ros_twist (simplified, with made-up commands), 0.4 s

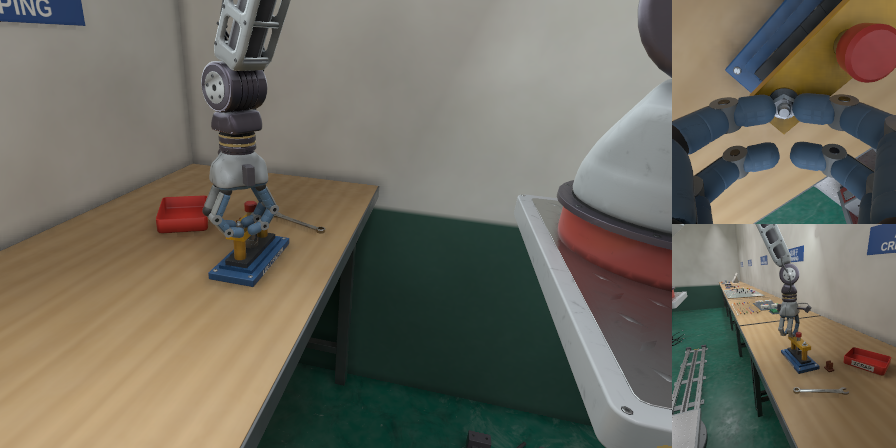R 687 -235 92, 0 0 -100, -69 -73 0, 10, tips 18 -12 131, 18 13 131, -18 12 130, -18 -11 130. Base. Camera 369 401 416, 21 -89 -40, -97 -24 4

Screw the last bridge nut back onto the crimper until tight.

twist: {linear: {x: 0.000, y: 0.000, z: -0.001}, angular: {x: 0.00, y: 0.00, z: -0.05}}
gripper: {position: 0.011}
thumb: {thumb_x: 0.000, thumb_y: -0.004, thumb_z: -0.001}
index: {index_x: 0.000, index_y: -0.002, index_z: -0.002}
middle: {middle_x: 0.000, middle_y: -0.012, middle_z: -0.002}
ring: {ring_x: 0.000, ring_y: 0.012, ring_z: -0.002}
cmd_vel: {linear: {x: 0.000, y: 0.000}, angular: {z: 0.000}}
